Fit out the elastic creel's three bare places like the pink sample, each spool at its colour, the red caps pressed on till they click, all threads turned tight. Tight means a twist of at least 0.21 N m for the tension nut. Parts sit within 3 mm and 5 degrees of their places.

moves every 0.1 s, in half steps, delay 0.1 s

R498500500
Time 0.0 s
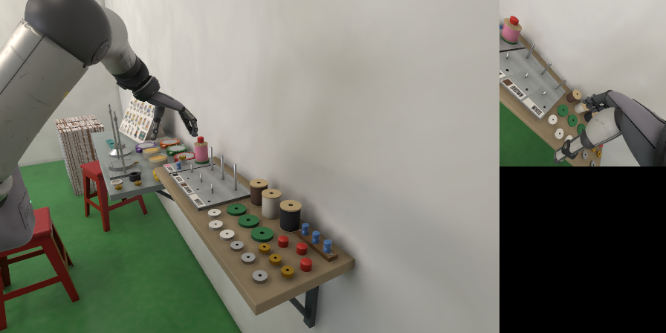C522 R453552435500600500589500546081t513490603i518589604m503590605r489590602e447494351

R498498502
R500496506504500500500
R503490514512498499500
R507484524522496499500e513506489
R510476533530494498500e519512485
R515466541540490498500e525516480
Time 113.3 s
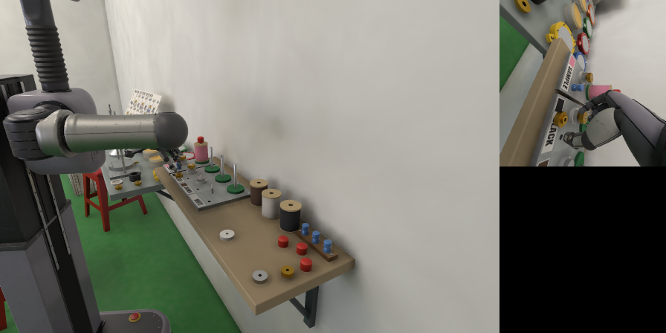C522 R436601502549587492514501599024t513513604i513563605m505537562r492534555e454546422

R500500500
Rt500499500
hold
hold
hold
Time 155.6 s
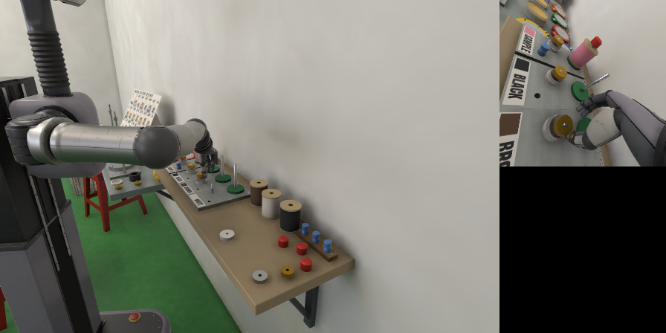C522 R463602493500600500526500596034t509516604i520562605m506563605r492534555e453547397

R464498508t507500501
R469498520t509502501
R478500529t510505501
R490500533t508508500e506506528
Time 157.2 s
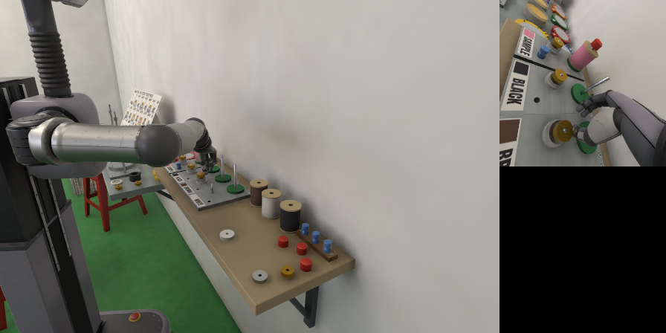C522 R463602494500600500526500596023t507527602i520562605m506563605r492534555e453547398

R464502504t505485502
R469500518t509492501
R482500525t508498501e505508522
R494500528t506502500
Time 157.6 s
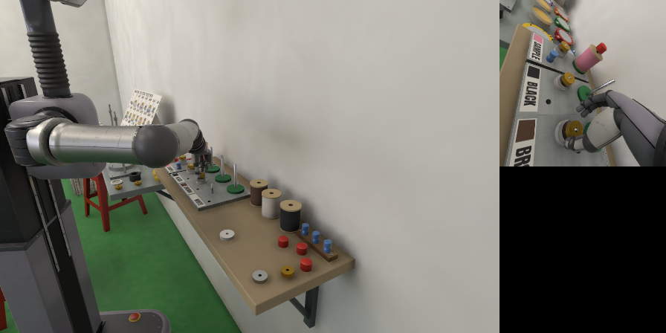C522 R458603494500600500526500597044t510506605i520562605m506563605r492534555e454547398

R504500528t503507500
R513500523t501509500
R521498517t499512500
R529498508t497514499
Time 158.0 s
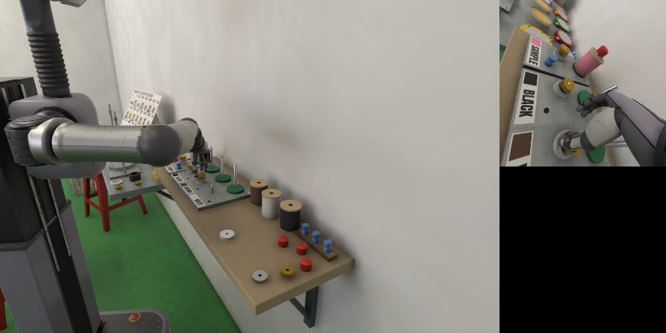C522 R457603497500600499526501596045t516505605i520562605m506563605r492534555e454548401

R532500496t494513499
R529500490t493510499
Rt491504499
Rt489499500
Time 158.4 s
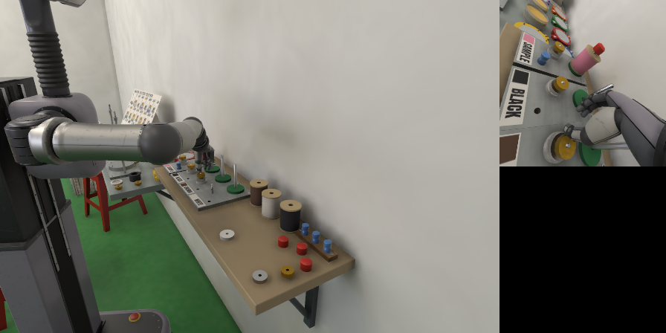C522 R461602498500600500526500596027t519523604i520562605m506563605r492534555e454547402

Rt490495500
Rt492493501
Rt495491501
R500498498t498490501
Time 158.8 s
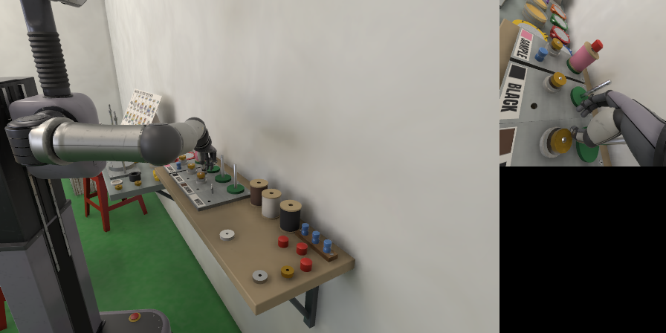C522 R463603498500600500526500596027t508523603i520562605m506563605r492534555e454547401

R500482506t501491501
R500468508500498500500t503491501
R485466477500488500500t504492501e496492470
R470478440500474500500t504496501
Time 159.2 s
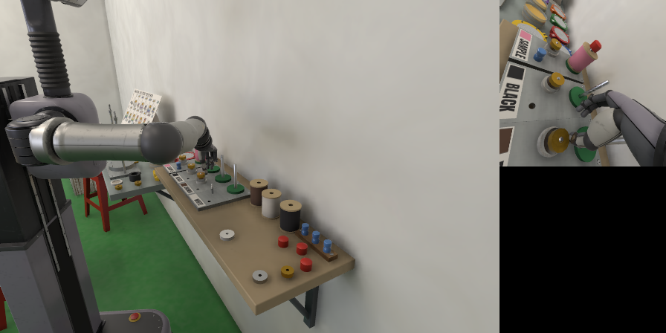C522 R463600498500600500526500597035t508514604i520562605m506563605r492534555e454546401

R470496436500452500500t503501500
R479510455500432500500t502504500e492526464
R491520485500414500500t502504500e500542504
R498524500500404500500e504556528
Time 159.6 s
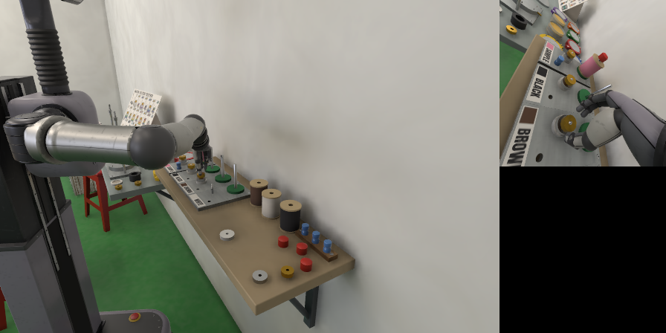C522 R459599489500600499505501600037t511513604i520562605m506563605r492534555e453547393

R498520504502402500500
R498512502502408500500
R496506502502424500500
R498502502502442500500
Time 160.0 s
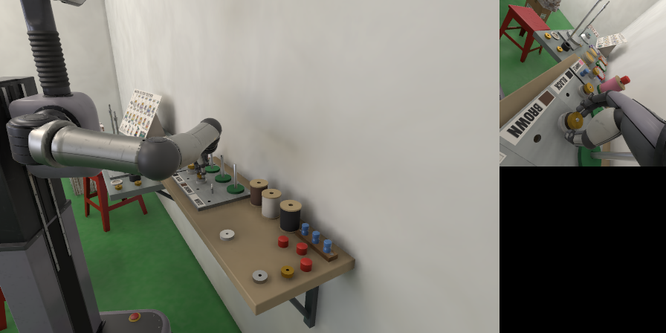C522 R459602489500600500449500586034t513516605i520562605m506563605r492534555e453555401

R498500502500464500500
hold
hold
hold
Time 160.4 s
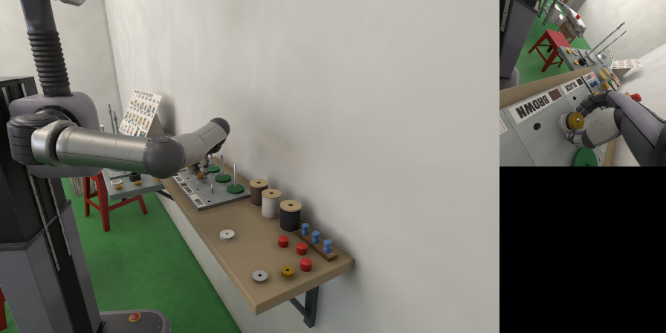C522 R459603489500600500433500574034t513516605i520562605m506563605r492534555e454556404

hold
R498498500500504500500t500504500i500497500m500496500
R496498500500508500500t500505500i500496500m500495500
Ri500496500
Rt500505500i500496500m500495500
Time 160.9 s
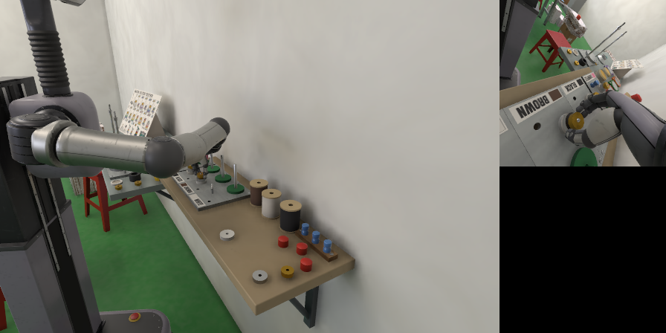C522 R459603489500600500434500575028t513519605i520560605m506559605r492534555e454555403

Rt500504500i500496500m500495500
R498500502t500504500i500496500m499500500
Rt500499500i500496500m500501500
R498500502500504500500t500506499i499498500m500496499
R498500502500524500500t501517495i499494498m500491497r500500498e497502480
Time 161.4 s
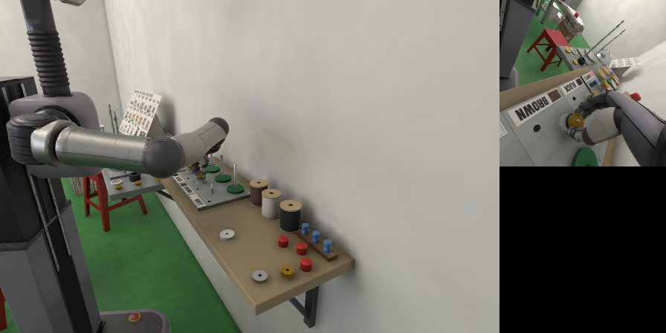C522 R459602489500600500435500576023t513521605i520556605m505558605r492534555e454555403

R500500500500548500500t501519494i499493498m500490497
R500500500500566500500t502521492i499492497m499490496r500500497
R500500500500574500500t502522492i498492497e493478452
R498500502500578500500t502521493i498491497m499489496r500500498
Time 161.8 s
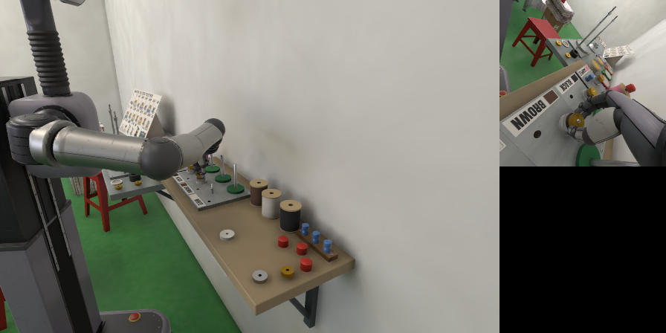C522 R459603489500600500452500588019t513524604i520555605m506556605r492534553e453554399

R500498502500578500500t502521492i498490497m500488495r500500498
R500498502500580500500t503524491i498489497m500486495r500500498
R500498502502576500500t505527489i498488496m499485494r500500498e499472486
R500498502502554500500t505529488i498487496r500500498
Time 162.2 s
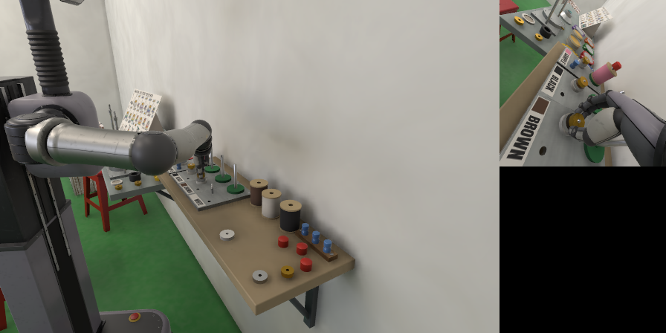C522 R458603489500600499498501600019t512524604i520555605m506556605r492534550e453547393

R500498502502530500500m499485493r500500498
R502498502500512500500r500501498
hold
hold
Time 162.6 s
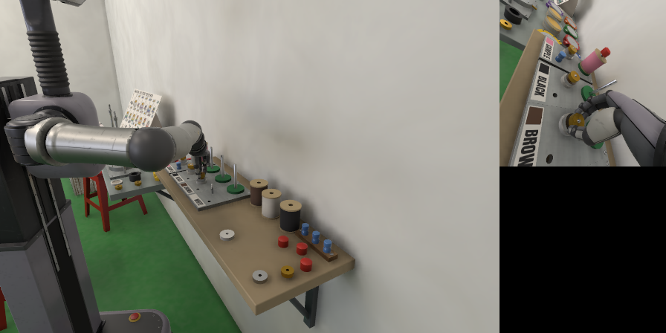C522 R458603489500600500517500599019t513524604i520555605m505555605r492534548e452547393

hold
R500500500500526500500t503529487r500501499
R500500500500550500500
R500500502500572500500e505502512
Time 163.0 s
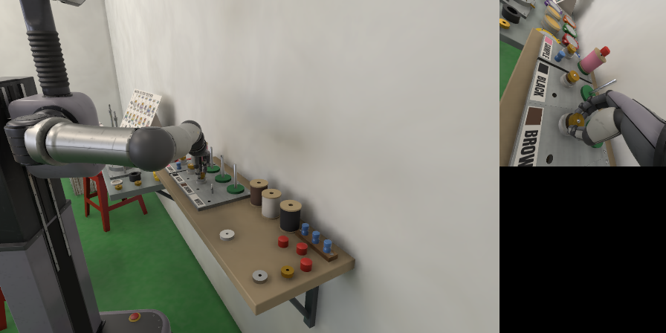C522 R458603489500600500523500597018t513524604i520555605m505556605r492535547e452546393

R500498502500578500500
R500498502500582500500
R502498502500578500500
R502498500500558500500
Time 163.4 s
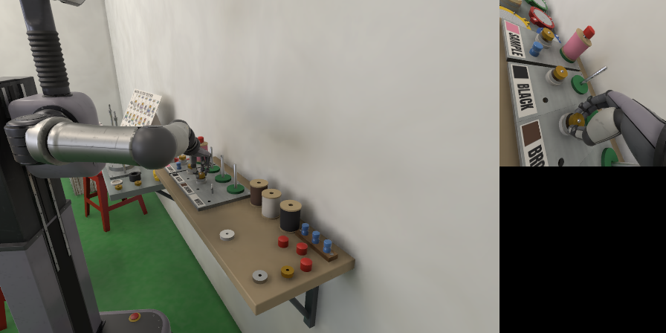C522 R458603489500600499556500583018t513524604i520555605m505556605r492536547e453547396

R502498500e503508516
hold
hold
hold
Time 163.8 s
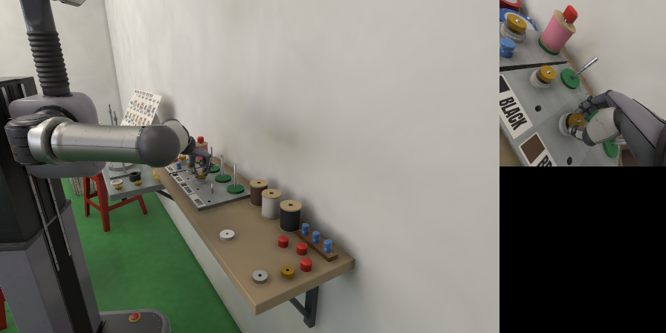C522 R458603489500600500575500566018t513524604i520555605m505556605r492536547e454548400

hold
R502500500500526500500
R502500500500552500500
R502500500500572500500
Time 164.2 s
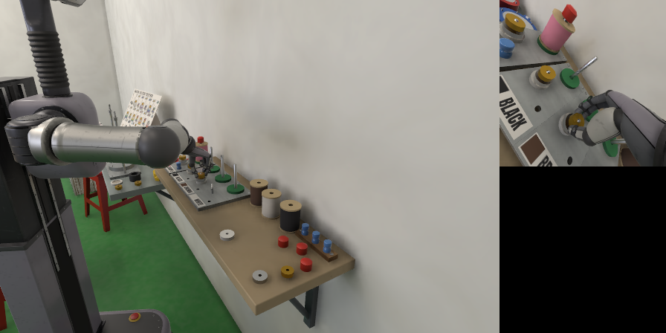C522 R458603489500600500577500564018t513524604i520555605m505556605r492536547e454548400

R502498500500580500500e504514564
R502498498500582500500
R502498498500582500500
R500500498500582500500e498488570
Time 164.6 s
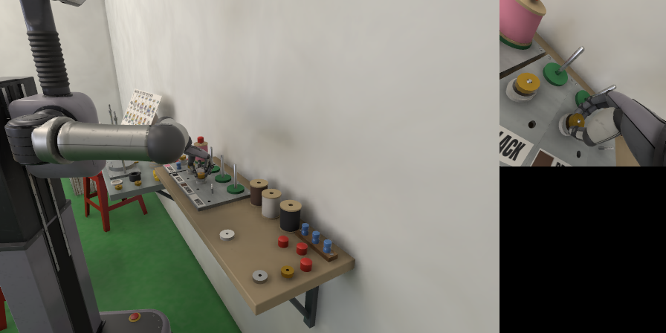C522 R458603490500600500597500523018t511524604i520554605m505556605r492536547e454550412

R500500496498578500500e496468570
R500498496498558500500
Rt509528488m499483493
hold
